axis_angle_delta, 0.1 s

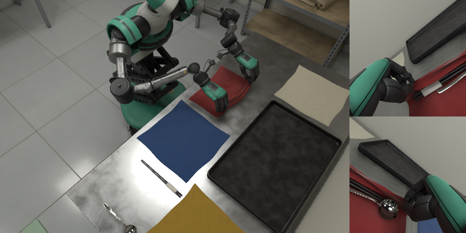R 674 -126 48, 38 0 -93, 93 1 38, 0, tips 15 43 122, 18 57 125, 3 56 124, -13 51 122, -28 53 109. L 676 98 49, 37 -2 -93, -93 1 -37, 0, tips 18 -48 121, 25 -59 126, 5 -53 124, -12 -51 122, -28 -53 110. Base. Camera 1022 -824 1042, -39 42 -82, 73 68 0

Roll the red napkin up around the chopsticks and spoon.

right position: 0.0 0.0 0.0; rotation: -0.38 0.71 -0.60 0.1; thumb: 0.4 2.7 -1.4; index: 0.1 -1.9 -0.8; middle: 0.1 -0.8 -0.4; ring: 0.0 0.0 0.0; little: 0.0 0.0 0.0
left position: 0.0 0.0 0.0; rotation: 0.85 -0.52 0.08 0.2; thumb: 0.1 -2.4 -1.4; index: -0.5 2.1 -0.9; middle: 0.0 0.6 -0.3; ring: 0.0 0.0 0.0; little: 0.0 0.0 0.0
base: 0.0 0.0 0.0
